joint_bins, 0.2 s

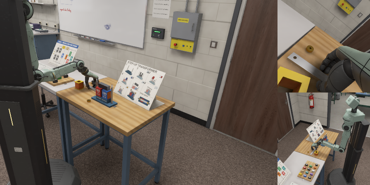R joints 41 -2 103 -2 -64 4, 456 -308 899, 0 1 -100, 71 -70 0, 33, tips 20 31 148, 31 83 149, 8 83 149, -14 48 78. Torso joints 796. Base. Camera -1127 -687 1569, 92 -2 -40, 1 -100 7

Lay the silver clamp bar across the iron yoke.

128 128 128 128 129 128 86 128 128 128 128 128 128 128 128 128 128 128 127 128 128 128 128
